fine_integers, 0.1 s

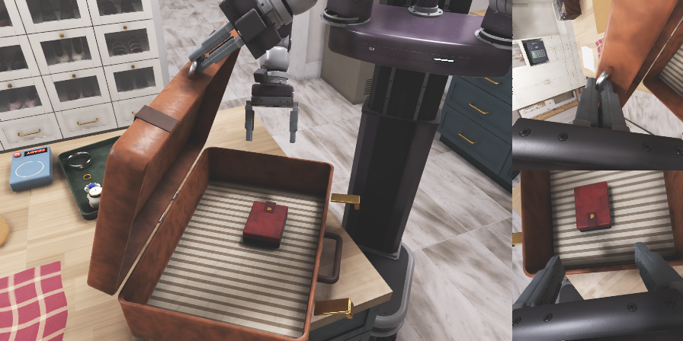R 385 -265 1050, 54 18 -82, 23 -97 -6, 94. L 619 -299 1332, 46 -70 -55, -8 58 -81, 8. Camera 1151 24 1595, -72 -31 -62, -39 92 0
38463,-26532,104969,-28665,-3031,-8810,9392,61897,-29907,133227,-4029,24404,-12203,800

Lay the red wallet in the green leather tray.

42733,-24610,102820,-28812,-2960,-9167,9400,62080,-29956,132937,-4115,24438,-12214,10
